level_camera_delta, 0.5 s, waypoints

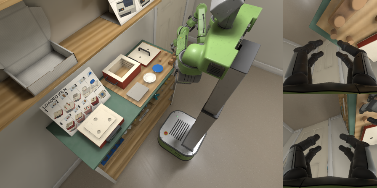R 383 908 1322, -23 93 30, -81 0 -59, 51, tips 18 -34 147, 18 34 147, -18 34 147, -18 -34 147. L 292 1013 1202, -2 94 35, -100 0 -6, 36, tips 18 26 147, 18 -26 147, -18 -26 147, -18 26 147. Base. Camera 1116, -3 82 57, 100 3 0

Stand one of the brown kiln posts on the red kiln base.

R500500500500500500501t500500500i500500500m500500500r500500500 L488540515499518500501t500500500i500500500m500500500r500500500 B500500500
